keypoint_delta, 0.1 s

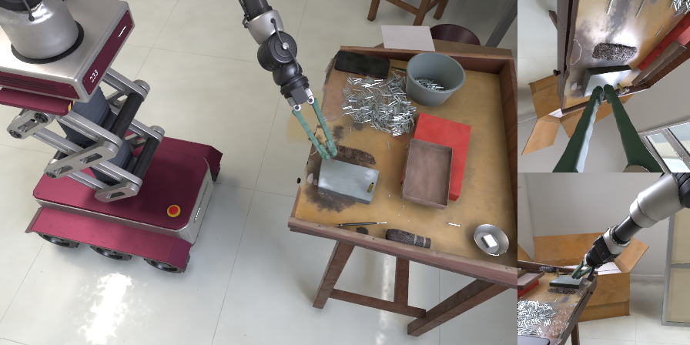R 152 776 540, 47 61 -64, 88 -36 30, 1. Camera 836, -2 85 53, 100 2 0

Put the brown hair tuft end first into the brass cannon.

R510481477508516523498512510
